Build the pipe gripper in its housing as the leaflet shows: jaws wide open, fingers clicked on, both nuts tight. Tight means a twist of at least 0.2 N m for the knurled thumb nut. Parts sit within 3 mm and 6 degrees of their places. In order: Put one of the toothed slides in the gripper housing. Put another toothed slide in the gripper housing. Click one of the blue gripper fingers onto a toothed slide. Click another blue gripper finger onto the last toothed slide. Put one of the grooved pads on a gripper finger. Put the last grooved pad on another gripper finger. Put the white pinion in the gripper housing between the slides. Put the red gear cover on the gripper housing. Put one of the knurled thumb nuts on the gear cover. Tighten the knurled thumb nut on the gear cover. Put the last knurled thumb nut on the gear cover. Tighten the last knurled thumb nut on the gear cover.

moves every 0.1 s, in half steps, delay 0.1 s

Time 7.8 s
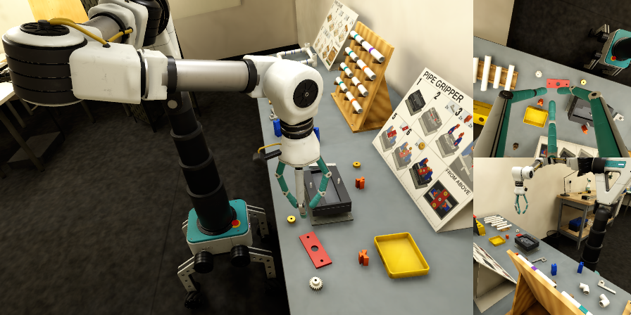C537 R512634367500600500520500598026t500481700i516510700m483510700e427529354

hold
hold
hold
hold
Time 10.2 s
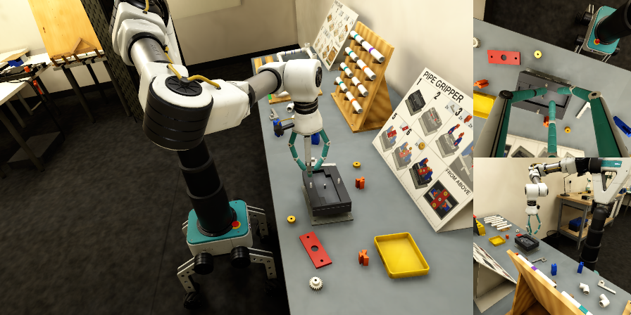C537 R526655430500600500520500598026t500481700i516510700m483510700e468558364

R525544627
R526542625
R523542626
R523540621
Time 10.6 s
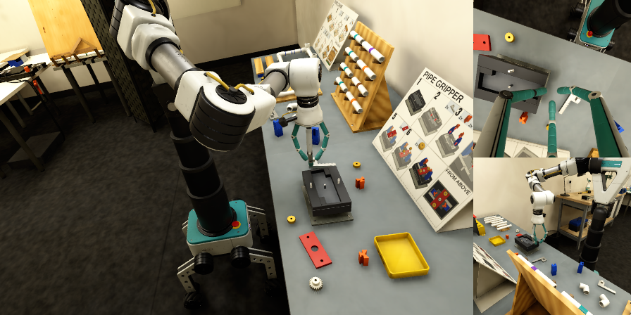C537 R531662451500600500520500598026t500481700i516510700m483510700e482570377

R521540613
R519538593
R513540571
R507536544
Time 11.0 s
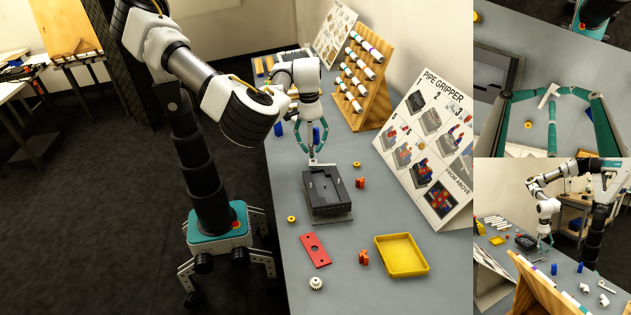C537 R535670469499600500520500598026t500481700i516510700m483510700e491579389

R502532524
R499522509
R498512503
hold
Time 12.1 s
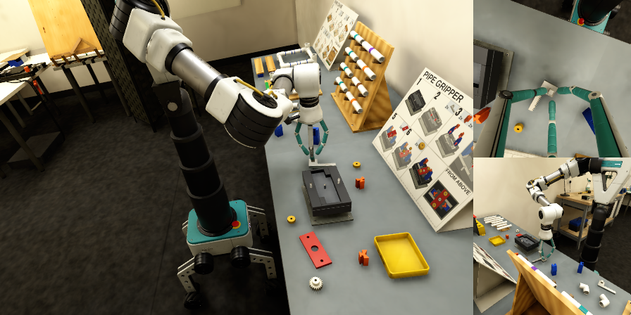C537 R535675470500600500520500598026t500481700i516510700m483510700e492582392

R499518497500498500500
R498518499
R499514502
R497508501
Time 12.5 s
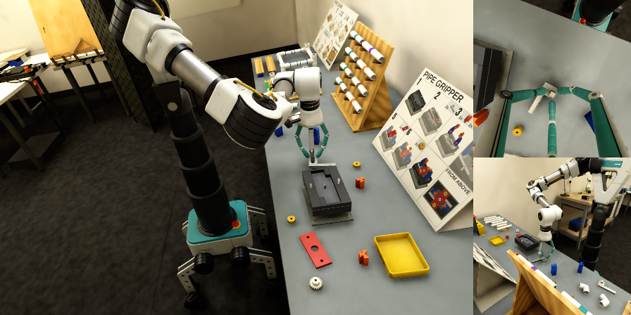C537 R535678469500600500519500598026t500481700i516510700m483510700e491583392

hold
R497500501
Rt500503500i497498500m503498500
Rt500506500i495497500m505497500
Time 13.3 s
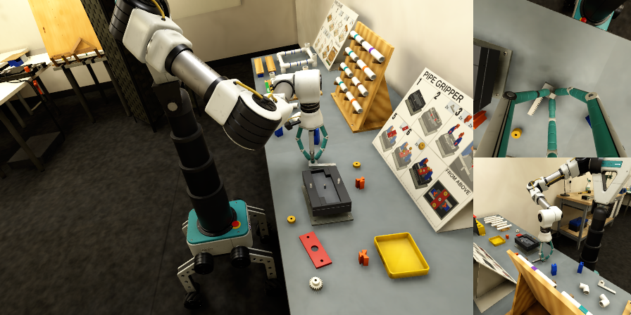C537 R535679469500600500519500598012t500489700i511506700m489506700e491583392

Rt500501500i497499499m503499499
Rt500505497i492496496m509496496
Rt500506497i489495495m513493495
Rm512494496
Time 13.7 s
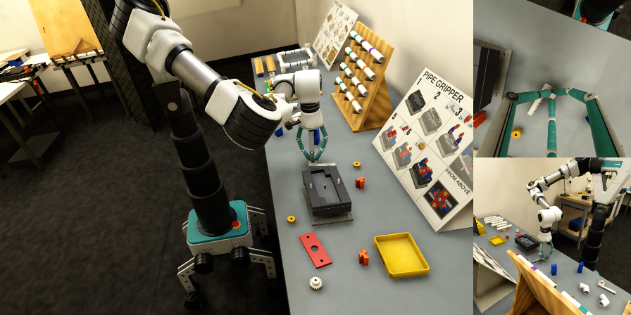C537 R535679469500600500519500598008t500491699i510505700m489505700e491583392

hold
Rm510496496
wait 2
R499484502
R499468502e504480489
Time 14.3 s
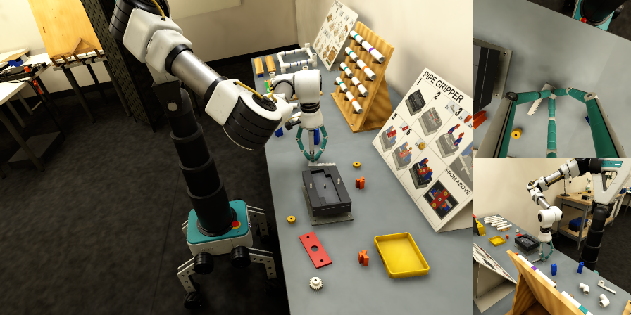C537 R535679469500600500519500598008t500491699i510505700m489505699e491583392

R500438500500502500500
R498412496500506500500
R497398489500518500500
R497402475500532500500i489497496m511497496
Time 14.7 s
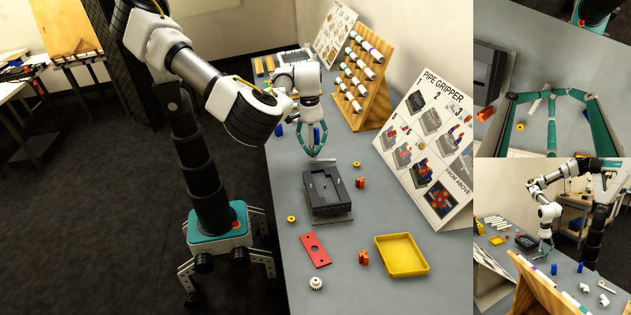C537 R535669469500600500521500598008t500491699i510505700m489505699e492578389

R496422456500554500500
R496444440500572500500
R495464430499584502500
R497478424499590502500
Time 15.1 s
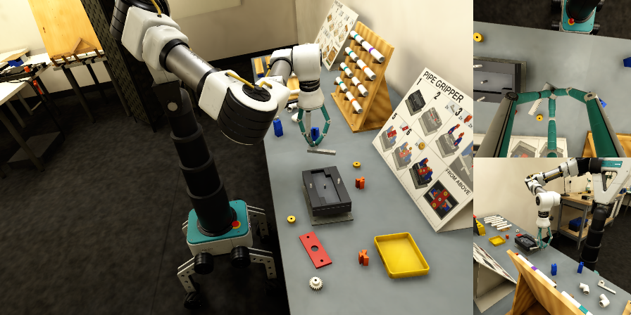C537 R535656460500600501556499583008t500492699i510505700m489506700e487573382

R497486424499592502500e453476453
R497488424498592499500e452474455
R497488424498592499500
R496490428500588500500
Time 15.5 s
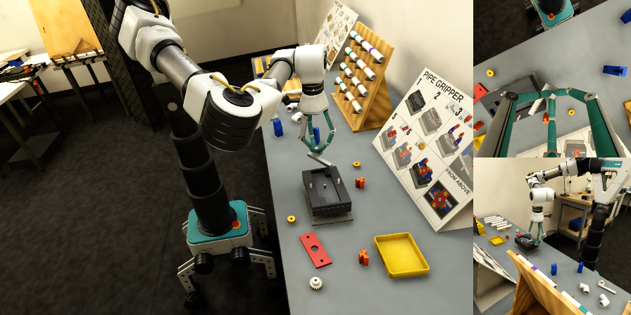C537 R534654446500600500591500542008t500492699i510505700m489506700e479569374

R498496438500576500500
R497506451500560500500
R497516470497538501500
R498522485498520499500
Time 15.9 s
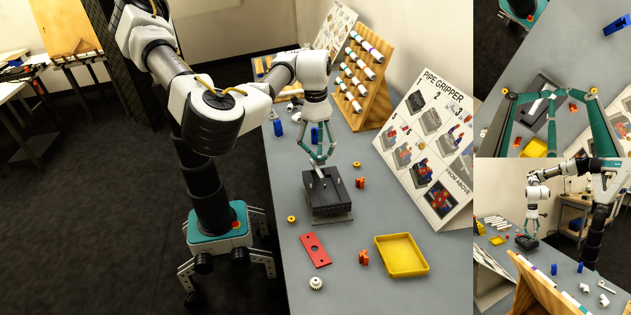C537 R534655437500600500600500505008t500492699i510505700m489506700e473567370

R498518496
R498510499t500503499m512497496
R499502502500502500500
hold
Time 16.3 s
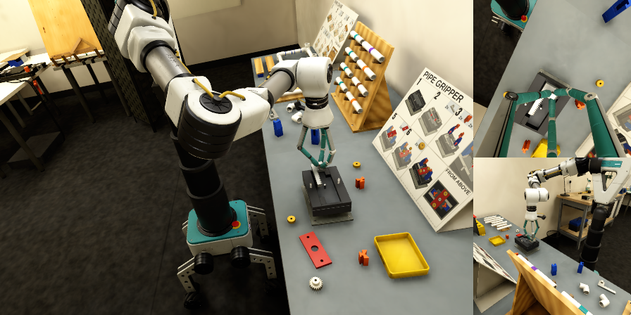C537 R534657436500600500600500502009t500492699i510505700m490506700e473568370

hold
hold
hold
R496500502497500501500
R498500503495502504500
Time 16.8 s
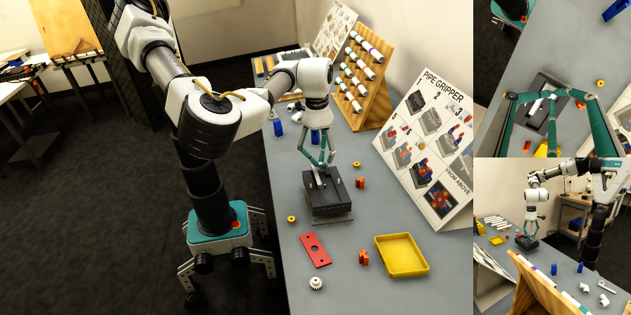C537 R534658436500600499600500501009t500492699i510505700m490506700e473568370

R498502503494504506500
R500502504493504508500
R499506502492504505500
R498508503495502504500
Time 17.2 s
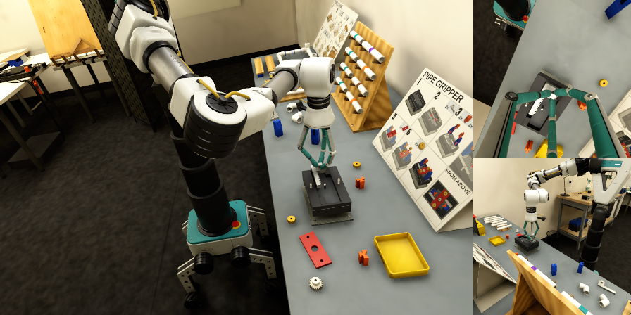C537 R534658436496600496600504499009t500492699i510505700m490506700e476570373

R496510502
R497512501i488498496
R497510501
R497508501
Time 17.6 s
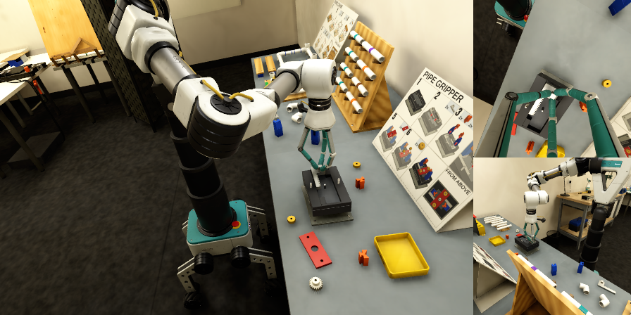C537 R534661436495600495600505498009t500492699i509505699m489506700e476571373

hold
R498504503
hold
hold
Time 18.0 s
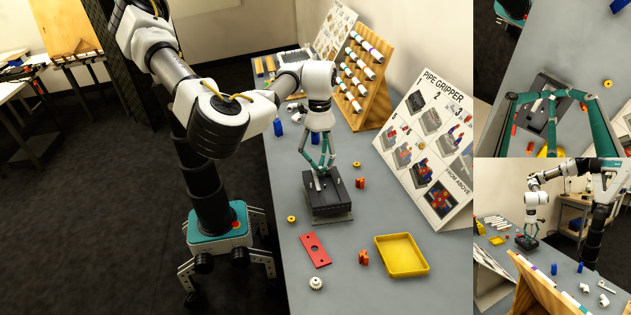C537 R534661436495600495600505498008t500492699i508505698m488506700e476571373

R498494503
R498488503
R498482503
R497478501i490497497
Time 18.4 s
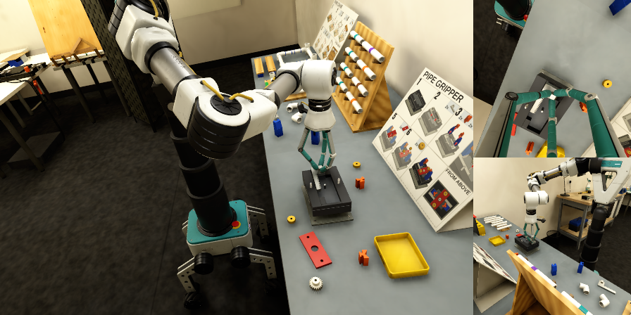C537 R534660436495600495600505498009t500492699i508506699m488507700e476571373

R497482501
Rm514497495
R498494503
Ri490498497
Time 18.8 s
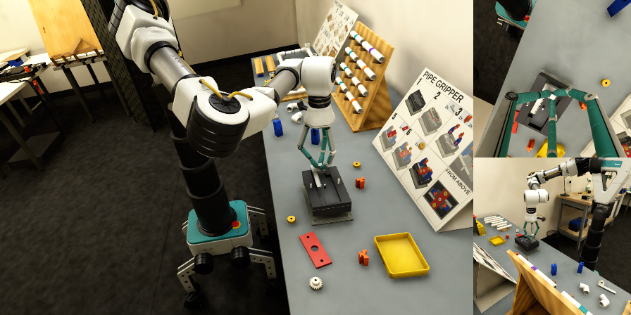C537 R534658436495600495600505498009t500492699i509505699m489507700e476570373

Rm513496495
Rm513495496
hold
hold
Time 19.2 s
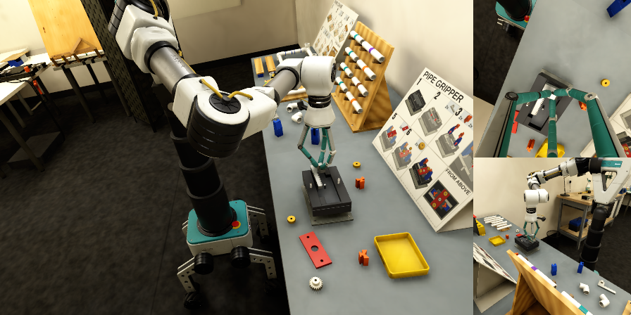C537 R534658436495600495600505498009t500492699i509505699m489507700e476570373

R499498502497502501500t499502499
R497500501496504500500
R497502501491508499500
R497504501489508498500
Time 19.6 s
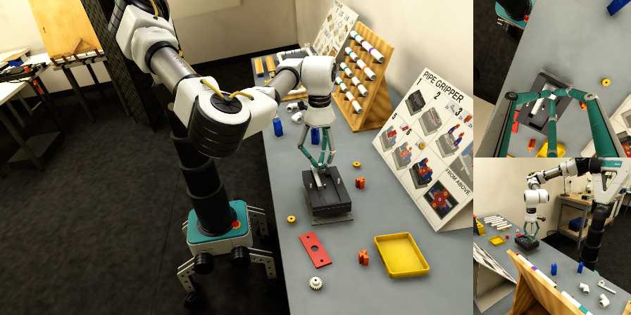C537 R534658436495600493600505496009t500491699i509505699m489507700e477571374

R497504501491508499500
R499504502
R497506501496504500500
R497510501m513495495
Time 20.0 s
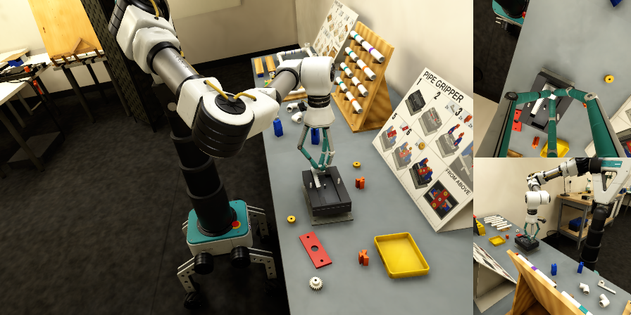C537 R534660435495599489600504492009t500491699i509505699m489507700e478572375

R499510502i490498497
R499506502
R498502503
hold
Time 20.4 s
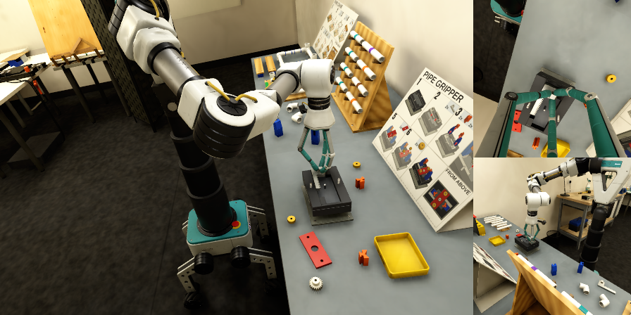C537 R534661435495599489600504492009t500492698i509505699m489507700e478573376

hold
hold
hold
hold
R497500501
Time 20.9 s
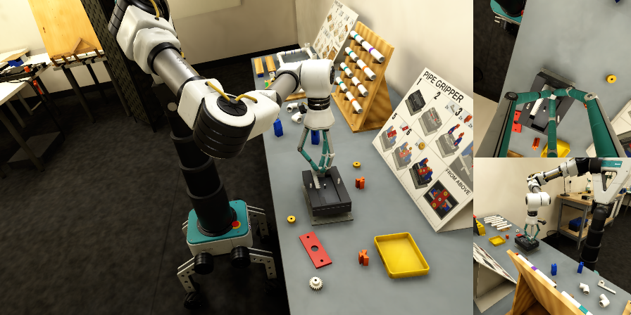C537 R534661435495599489600504492009t500492698i509505699m489507700e478573376

hold
hold
hold
R498492503
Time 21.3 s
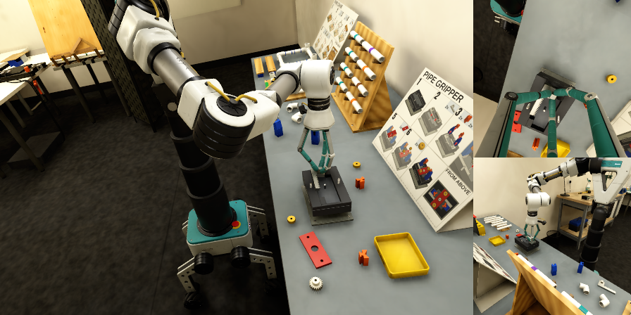C537 R534662435495599489600504492009t500492698i509505699m489507700e478573376

R498484503
R499478502
R499478502
R499482502m513495495
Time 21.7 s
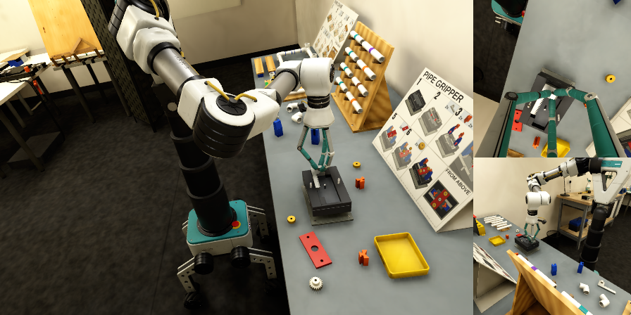C537 R534659435495599489600504492009t500492699i509505699m489506700e478572375

hold
hold
hold
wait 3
R497498501500498500500e499490495
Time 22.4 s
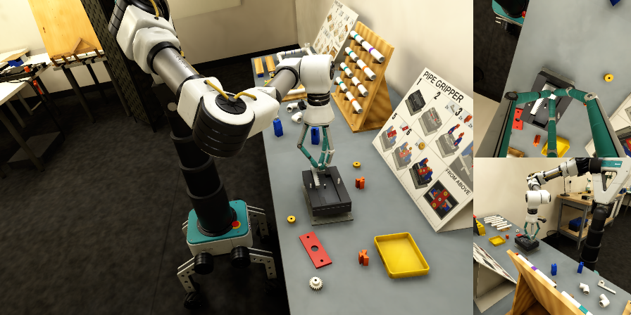C537 R534658435495599489600504492009t500491699i509505699m489506700e478572375

R497500501501496498500
R497502501501494498500
R497502501501494498500
R497504501
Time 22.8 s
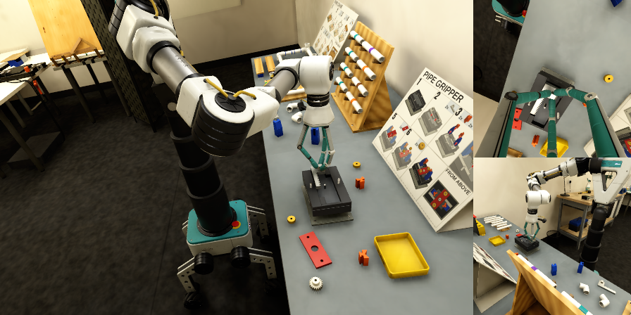C537 R534659435496599489600503494009t500491699i509505699m489506700e478571374

R499506502
R499510502
R498510503
R498510503
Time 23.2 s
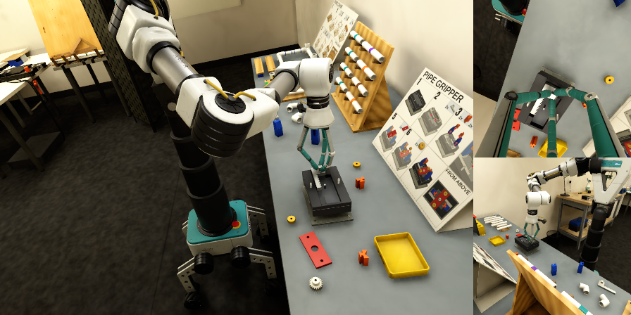C537 R534661435496599489600503495009t500491699i509505699m489506700e478572375

R498506503
R499502502
hold
R497498501
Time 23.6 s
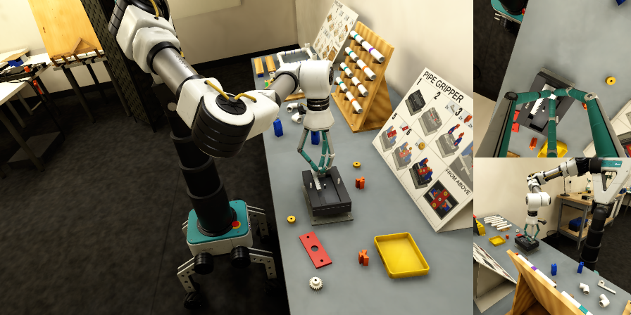C537 R534662435496599489600503495009t500491699i509505699m489506700e478572375

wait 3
R499500502499500497500
R499506502500500496500
R496508502499498495500
R496508502499498495500
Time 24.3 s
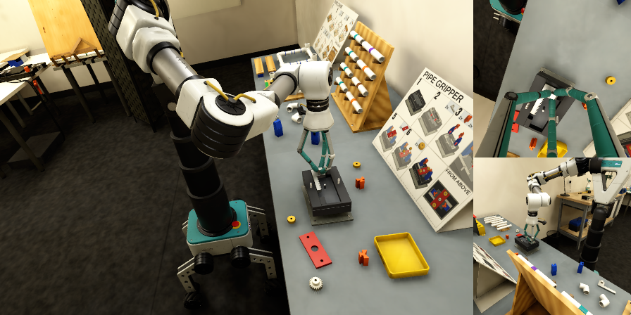C537 R534663435498599489600501496009t500491699i509505699m489506700e477573375

R496506502500500496500
Rt500502500i492499498m510496497
Rt500501500i497500499m503499499
Rt500499500i501500500m499500500
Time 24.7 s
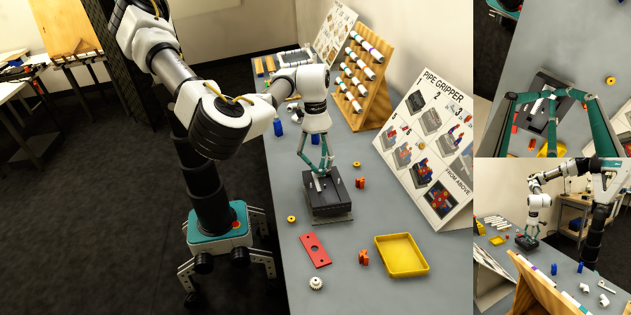C537 R534664435500599489600499496010t500491699i510505699m488507700e476573374

Rt500498500i501501500m499501500
Rt500498500i502501500m499501500
Rt500497500i502502500m498502500
Rt500494500i506504500m496503500
Rt500493500i507505500
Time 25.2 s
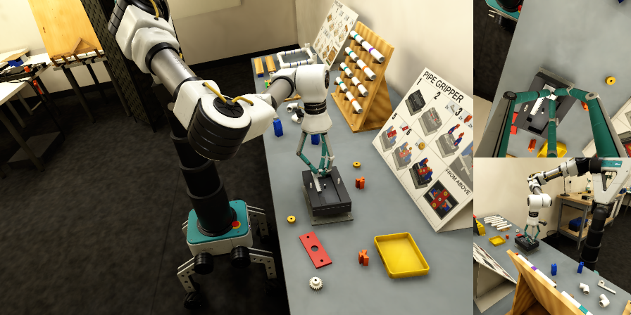C537 R534664435500599489600500496019t500485699i513507699m485509700e476573374

Ri507505501
Rt500497500i506504501
Ri506503502
Ri507503502m500500499
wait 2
R498486503i508503502
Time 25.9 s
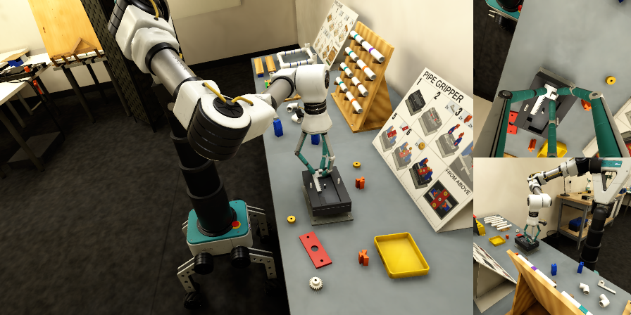C537 R534664435500599489600500495025t500481699i515509698m483510699e476573374

R498472508i508503503
R495458520500498500500i504501502
R491450539i496498500
R485460563500496500500i495498499
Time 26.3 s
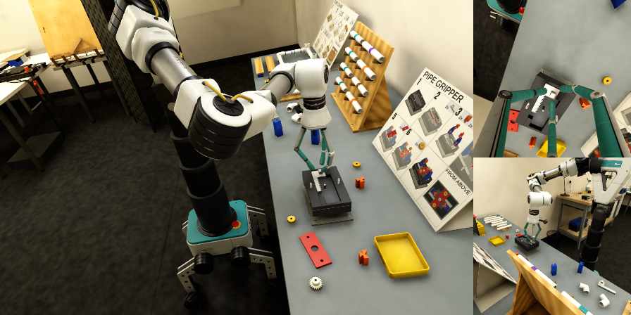C537 R533658438500599490600499496029t500481699i521512701m483510699e477572374

R480478584502496501500i496498499
R475494604502494501500i498499499
R472502621503494499500e548538557
R469504630503492499500
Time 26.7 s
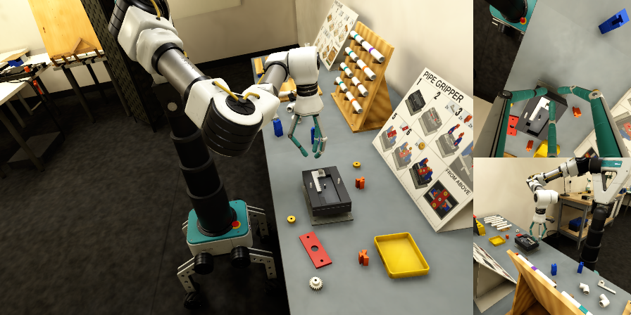C537 R529656456500600491600500500026t500481699i517510700m483510699e484577382

R468504635503492499500t500499501
R467504637504492500500
R469504638504494500500
R468506635504494500500
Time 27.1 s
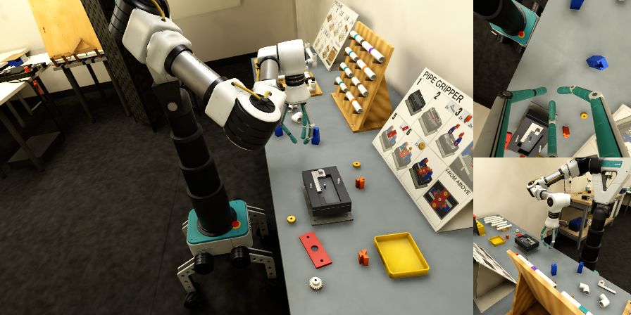C537 R524657479501600493600500504027t500480700i517510700m483510699e493585396

R468506635504494500500
R468506635503492499500e537536601
R468504635503492499500e535530605
R468504635503492499500e531526607
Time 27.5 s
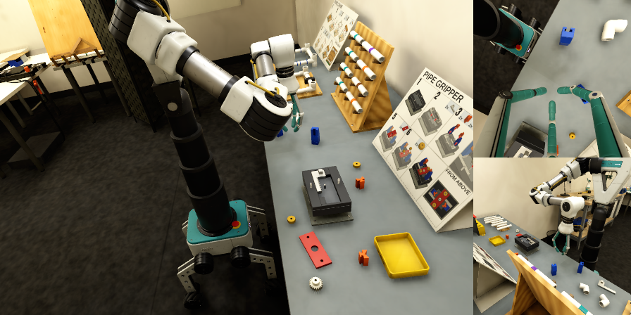C537 R520659499501600494600500508027t500480700i517510700m483510699e500592415

R468504635504494500500e525526610
R468506635504494500500e519522612
R468504635504492500500
R468504635504492500500
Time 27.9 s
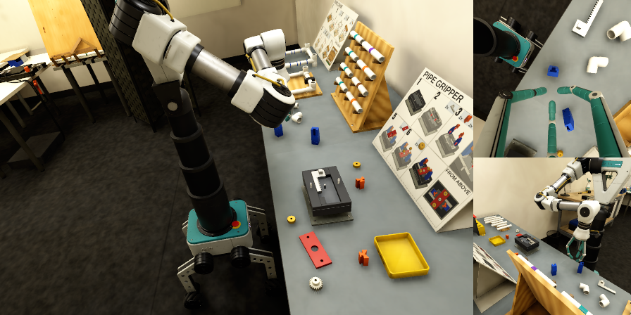C537 R515660522500600496599500512027t500480700i517510700m483510699e504596435

R470504636504492500500
R469506633504494500500
R470508629504494500500
R471516618503494499500e493500601
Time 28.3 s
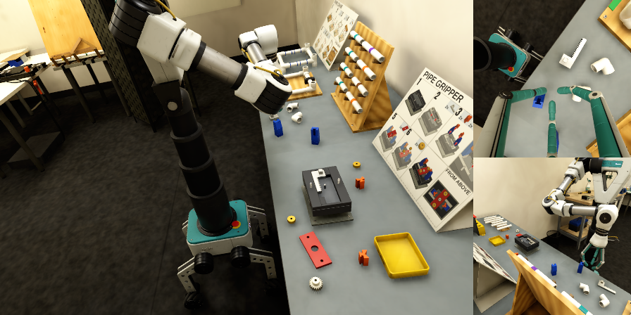C537 R510661544500600498599501516027t500480700i517510700m483510699e504598455

R476526602503494499500
R483544576503496499500
R488558551
R491556527503498499500
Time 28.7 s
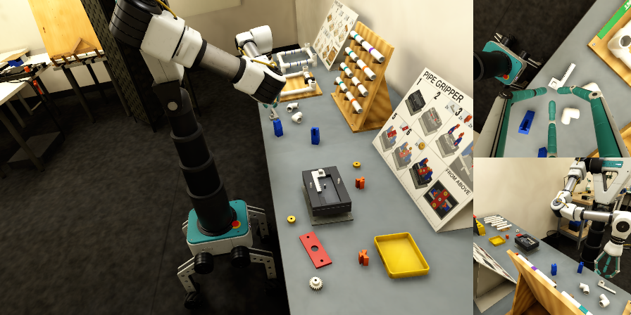C537 R507668559499600499598501518027t500480700i517510700m483510699e501599468

R495546513
R497528505
R499514502
hold
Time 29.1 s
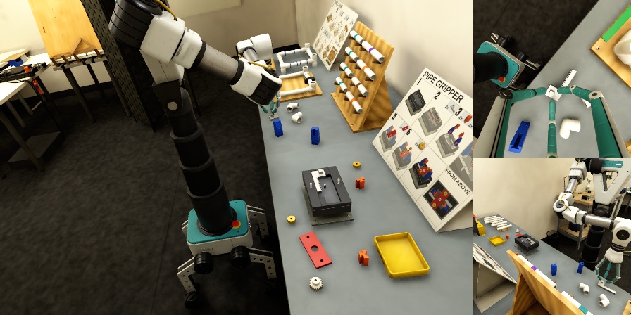C537 R506674560500600500598500519027t500480700i517510700m483510699e499601469

hold
R497500501
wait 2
R499502497
R500508496
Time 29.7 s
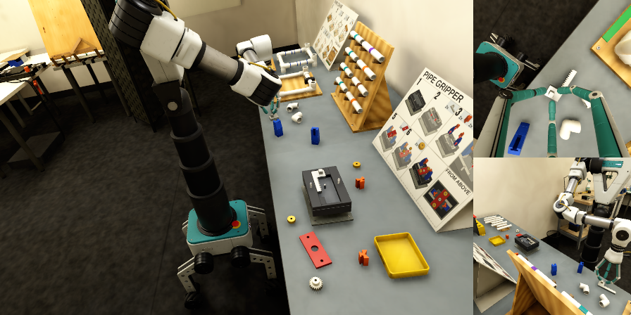C537 R506674560500600500598500519027t500480700i517510700m483510699e499601469

R499516495
R499520495
R499520497
R500516500
